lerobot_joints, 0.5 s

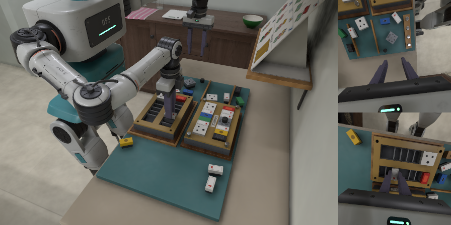R joints 80 23 -81 104 -98 96 78, 413 -52 82, 1 0 -100, -3 100 0, 21. L joints 95 70 -83 117 96 -99 -41, 386 322 161, 0 0 -100, -100 -3 0, 50. Torso joints 353. Base. Camera 683 -689 658, -30 71 -64, 92 39 0
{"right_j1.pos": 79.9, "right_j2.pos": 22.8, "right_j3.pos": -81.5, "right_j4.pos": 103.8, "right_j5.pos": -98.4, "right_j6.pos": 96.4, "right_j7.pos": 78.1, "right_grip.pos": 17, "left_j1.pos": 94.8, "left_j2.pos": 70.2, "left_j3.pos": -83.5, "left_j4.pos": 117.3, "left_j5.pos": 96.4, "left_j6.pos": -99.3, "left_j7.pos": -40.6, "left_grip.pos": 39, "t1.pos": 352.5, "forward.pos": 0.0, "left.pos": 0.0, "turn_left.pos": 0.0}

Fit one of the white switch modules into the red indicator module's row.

{"right_j1.pos": 78.1, "right_j2.pos": 22.9, "right_j3.pos": -82.9, "right_j4.pos": 102.9, "right_j5.pos": -100.3, "right_j6.pos": 94.6, "right_j7.pos": 77.2, "right_grip.pos": 0, "left_j1.pos": 94.8, "left_j2.pos": 69.8, "left_j3.pos": -83.5, "left_j4.pos": 116.7, "left_j5.pos": 96.5, "left_j6.pos": -99.4, "left_j7.pos": -40.8, "left_grip.pos": 39, "t1.pos": 351.3, "forward.pos": 0.0, "left.pos": 0.1, "turn_left.pos": 0.0}
